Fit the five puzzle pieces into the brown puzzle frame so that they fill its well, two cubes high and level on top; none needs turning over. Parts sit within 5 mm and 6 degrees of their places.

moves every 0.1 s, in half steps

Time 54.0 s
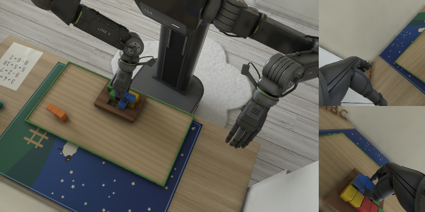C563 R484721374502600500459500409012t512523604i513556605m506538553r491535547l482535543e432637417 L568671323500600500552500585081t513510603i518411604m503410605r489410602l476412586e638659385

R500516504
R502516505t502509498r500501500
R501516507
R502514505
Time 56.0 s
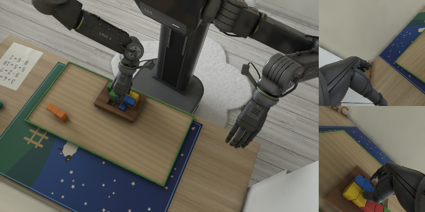C563 R484726374502600500459500409019t514518604i513561605m506538553r491536547l482535543e433641415 L568671323500600500552500585081t513510603i518411604m503410605r489410602l476412586e638658385

hold
Rt500498501
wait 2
R500496504
R497490505500504500500
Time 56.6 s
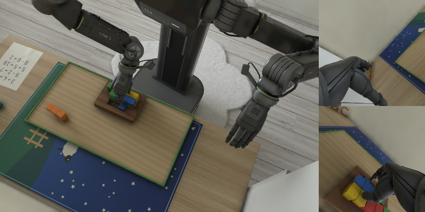C563 R484726374502600500459500409021t514516605i513560605m506538553r491536547l482535543e433641415 L568671323500600500552500585081t513510603i518411604m503410605r489410602l476412586e638658385

R487490502498510499500
R473494499499520497500t499501499i500501500m500499504r500498502l500499503e491498509
R449498494497538496500m500498506r500498503e493486510
R427500489496556495500i500502500m500498506r500498506l501498505e489486512
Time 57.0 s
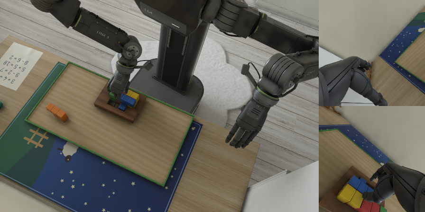C563 R480725373503600499450500414020t513516604i513561605m506537556r491534549l482534545e431639417 L568671323500600500552500585081t513510603i518411604m503410605r489410602l476412586e638658385

R402500484494574495500i500501500m499500505l500500503e493478512
R383500481492588494500m499500504l500500502e487482516
R369500478490598493500r500500502l500500501e485496515
R363500477489602494500r500500502l501499502e491498509
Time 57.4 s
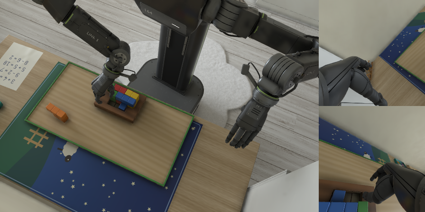C563 R463724370505600493417501444020t513517604i513562605m505536562r491534554l482533548e429635420 L568671323500600500552500585081t513510603i518411604m503410605r489410602l476412586e638658385

R360502478488606498500e494506503
R360502478487606500500e506506492
R364500478486604501500e510514485
R369498478487602502500e513524480
